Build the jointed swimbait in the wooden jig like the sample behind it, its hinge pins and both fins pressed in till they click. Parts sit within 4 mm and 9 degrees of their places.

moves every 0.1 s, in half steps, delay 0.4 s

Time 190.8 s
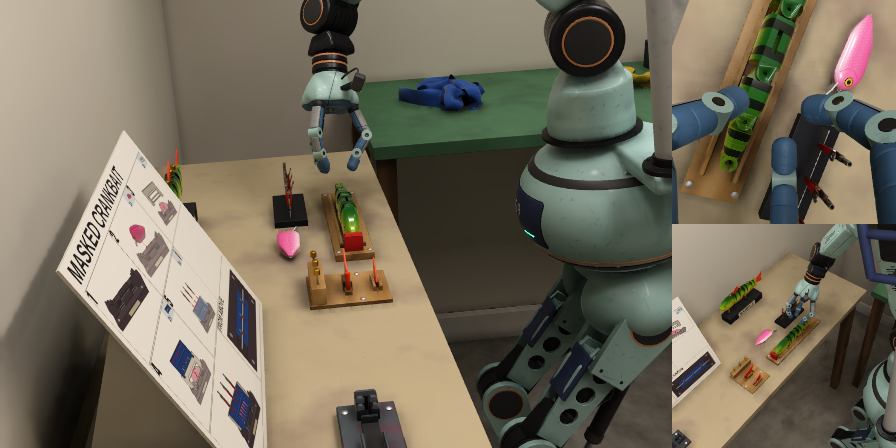C522 R491615592502589454400500496034t500466647i518511647m482511646e545493613

R490494390531496503500
R492494391530500510500
R493494390528502517500
R495494394521504521500
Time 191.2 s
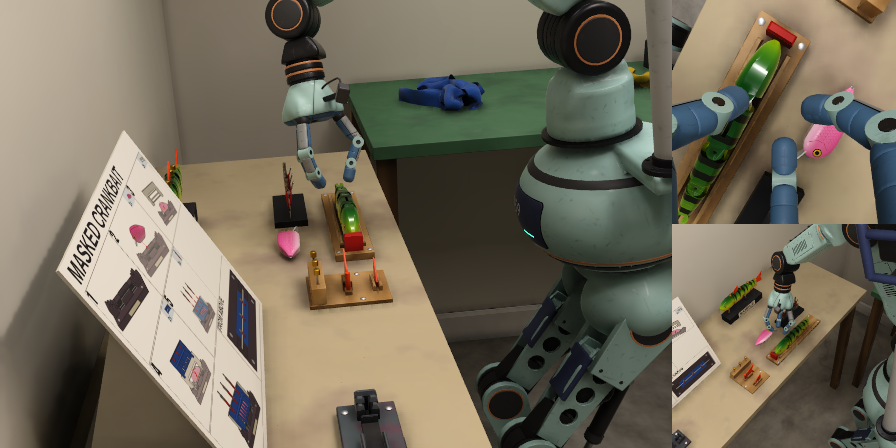C522 R489614565516596476402513486034t500466647i518511647m482511646e542497599

R495494402514506520500
R496496426507504513500
R498498451503502506500
R498500476
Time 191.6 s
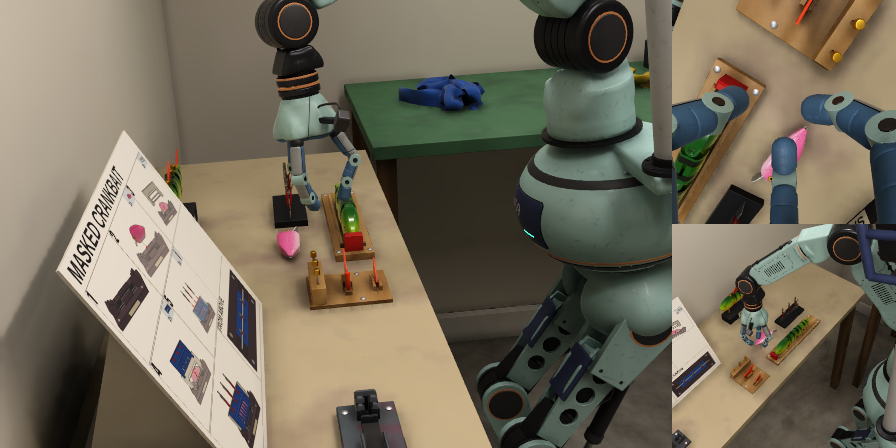C522 R487613545508600495401507488034t500466647i518511647m482511646e543501584

hold
hold
hold
R500506492t500507500i496498500m503498500
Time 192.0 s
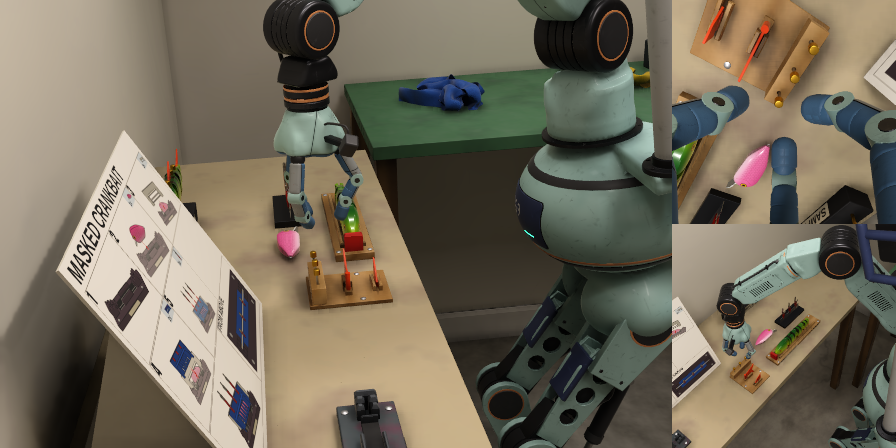C522 R486612530500600501400500491034t500466647i518511647m482511646e543504577

R500514483t500513500
R500520475t500513500
R498524470t500502499i497498499
R500526475t500504498i492495497m508495497
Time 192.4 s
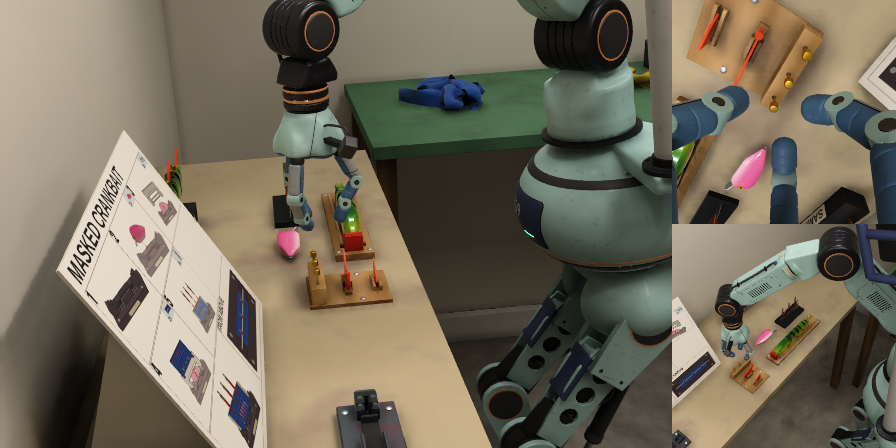C522 R486613529500600500400500491033t500468647i518510647m483510646e543504577

R500526480t500503499i497498499m502499499
R500526489499500501500t500509497i493496496m507496496
R500524494t500512496i489494493m511494494
R501522499t500501501i505503502m496502502
